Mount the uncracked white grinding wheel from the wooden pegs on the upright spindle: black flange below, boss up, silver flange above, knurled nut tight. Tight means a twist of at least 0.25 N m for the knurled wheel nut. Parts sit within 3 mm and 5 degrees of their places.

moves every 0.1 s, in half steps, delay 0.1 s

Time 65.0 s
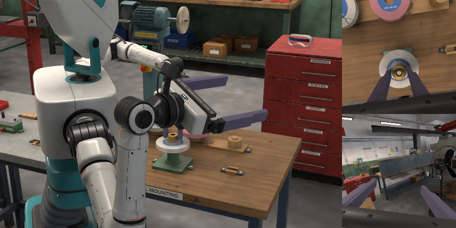C522 R542592497583507555551528419128e478661453 L503690659500600500598500481046e445617707

L500500500500392500500
L500500500500418500500
L500500500500462500500
hold
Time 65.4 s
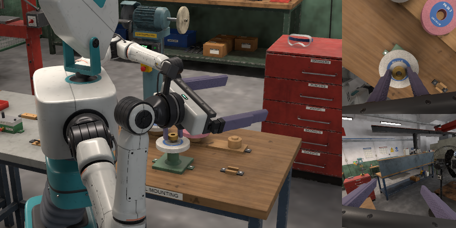C522 R542592497583507555551528419128e478661453 L503690659500600500589500546046e445616707

hold
L500500500500500500479
hold
hold
hold
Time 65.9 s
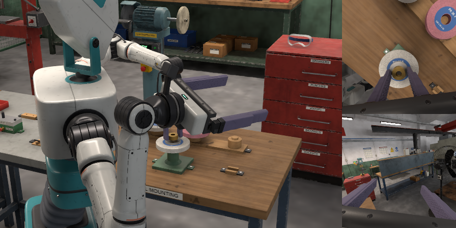C522 R542591497583507555552528419128e478661453 L503690659500600500588500547037e445616707

hold
hold
L500500500500526500500
L500500500500568500500
L500500500500598500500
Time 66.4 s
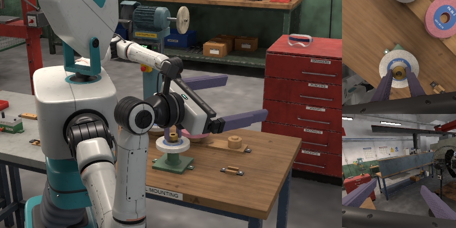C522 R542592497583507555551528419128e478661453 L503690659500600500594500533037e445616707

L500500500500606500500
L500500500500606500500e502498499
L500500500500608500500
L500500500500608500500
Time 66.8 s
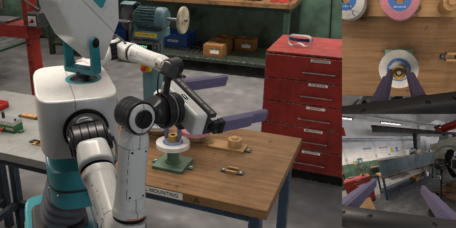C522 R542591497583507555552528419128e478661454 L503690659500600500589500455037e445617707

L500500500500608500500
L500500500500608500500
L500500500500606500500e500498500
L500500500500606500500
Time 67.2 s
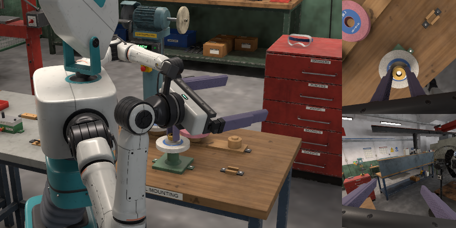C522 R542592497583507555551528419128e478661454 L503690659500600500528500404037e445618707

L498500501500608500500
L498500501500608500500
L498500501500608500500e498502501
L499500503500608500500
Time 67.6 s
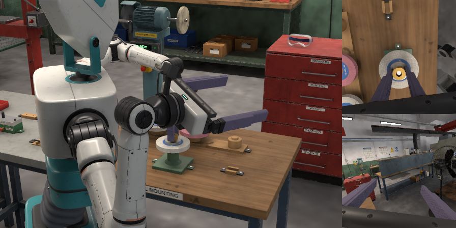C522 R542592497583507555551528419128e478661454 L503690659500600500449500414037e445619707

L499500503500608500500
L499500503500606500500
L499500503500606500500e498500501
L501500502500608500500
